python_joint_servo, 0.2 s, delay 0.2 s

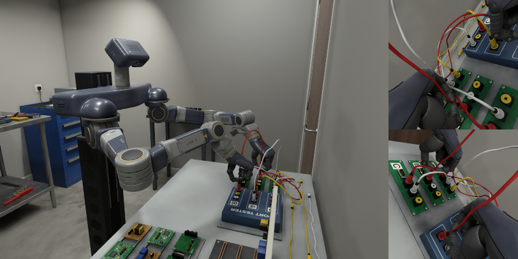R joints 32 85 -81 91 66 -67 31, 557 -57 75, -1 0 -100, 87 49 -1, 0, tips 18 38 106, 19 53 109, 7 45 63, -10 43 56, -22 42 51. L joints 33 81 -77 77 70 -64 13, 620 104 62, 0 0 -100, -86 50 0, 0, tips 18 -37 106, 19 -53 108, 6 -45 63, -10 -43 56, -22 -42 51. Torso joints 497. Base. Camera 684 -921 508, -32 91 -26, 94 33 0
right.servo_j([0.566, 1.478, -1.415, 1.592, 1.158, -1.167, 0.542])
right.gripper.move(0.000)
right.move_thumb(0.018, 0.038, 0.106)
right.move_index(0.019, 0.053, 0.109)
right.move_middle(0.007, 0.045, 0.063)
right.move_ring(-0.010, 0.043, 0.056)
right.move_little(-0.022, 0.042, 0.051)
left.servo_j([0.568, 1.405, -1.341, 1.337, 1.218, -1.116, 0.223])
left.gripper.move(0.000)
left.move_thumb(0.018, -0.037, 0.106)
left.move_index(0.019, -0.053, 0.108)
left.move_middle(0.006, -0.045, 0.063)
left.move_ring(-0.010, -0.043, 0.056)
left.move_little(-0.022, -0.042, 0.051)
torso.move(0.497)
base.move(0.000, 0.000, 0.000)

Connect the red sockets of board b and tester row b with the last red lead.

right.servo_j([0.571, 1.480, -1.412, 1.602, 1.161, -1.170, 0.544])
right.move_thumb(0.018, 0.041, 0.104)
right.move_index(0.020, 0.049, 0.105)
right.move_middle(0.007, 0.045, 0.064)
right.move_ring(-0.010, 0.043, 0.057)
left.servo_j([0.576, 1.409, -1.337, 1.348, 1.221, -1.122, 0.224])
left.move_thumb(0.018, -0.040, 0.104)
left.move_index(0.019, -0.049, 0.106)
left.move_ring(-0.011, -0.043, 0.057)
torso.move(0.498)
